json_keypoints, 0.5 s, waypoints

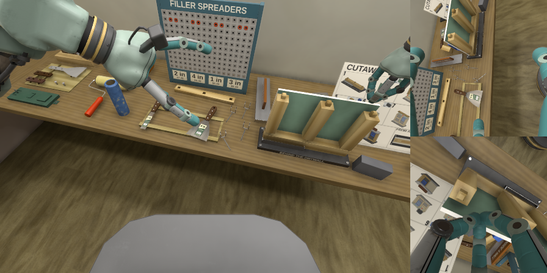R 559 -509 297, 0 0 -100, 26 97 0, 0, tips 0 -5 147, 7 5 146, -6 5 147. L 422 37 441, 22 -71 -67, -97 -20 -10, 142, tips 0 82 147, 71 -41 147, -71 -41 147. Base. Head 0 52. Camera 101 -2 690, 62 0 -78, 0 -100 0
{"right": {"points": [558.6, -509.5, 416.7, 556.2, -518.9, 296.7, 561.3, -499.6, 296.8], "thumb": [0.0, -4.6, 146.7], "index": [6.9, 4.9, 146.4], "middle": [-6.1, 5.0, 147.3]}, "left": {"points": [395.9, 122.8, 521.1, 343.1, 21.1, 432.5, 501.0, 53.9, 449.1], "thumb": [0.0, 82.0, 146.6], "index": [71.1, -41.0, 146.5], "middle": [-71.1, -41.0, 146.5]}, "base": [0.0, 0.0, 0.000], "head": [0.000, 0.899]}

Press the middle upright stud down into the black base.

{"right": {"points": [588.2, -405.8, 420.7, 585.3, -415.0, 300.7, 590.5, -395.7, 300.7], "thumb": [0.0, -1.2, 144.9], "index": [2.7, 1.6, 144.6], "middle": [-0.9, 0.8, 144.3]}, "left": {"points": [397.6, 123.1, 520.3, 344.7, 21.4, 431.8, 502.6, 54.2, 448.2]}, "base": [-0.1, 0.2, 0.000]}
